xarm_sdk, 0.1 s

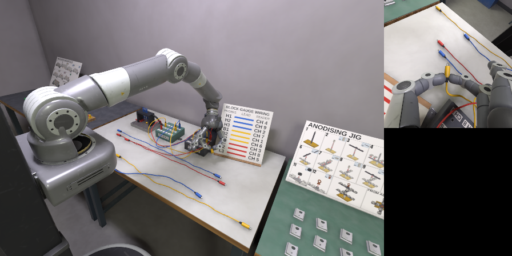R 625 -145 91, -53 -40 -74, -71 69 14, 5, tips 0 -17 159, 30 99 175, 0 11 161, -30 103 172. Camera -100 -551 667, 70 52 -49, 61 -79 4
arm.set_servo_cartesian([625.1, -144.7, 91.3, 169.6, -40.9, -127.4])
arm.set_gripper_position(26)
arm.move_thumb(0.0, -16.9, 158.7)
arm.move_index(30.3, 98.8, 174.7)
arm.move_middle(0.0, 11.1, 161.3)
arm.move_ring(-30.3, 103.4, 172.0)

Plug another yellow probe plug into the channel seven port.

arm.set_servo_cartesian([635.0, -117.3, 125.7, 169.9, -36.7, -142.1])
arm.set_gripper_position(0)
arm.move_thumb(0.0, -3.9, 150.7)
arm.move_index(30.3, 95.6, 175.9)
arm.move_middle(0.0, -8.9, 148.3)
arm.move_ring(-30.3, 95.4, 176.0)
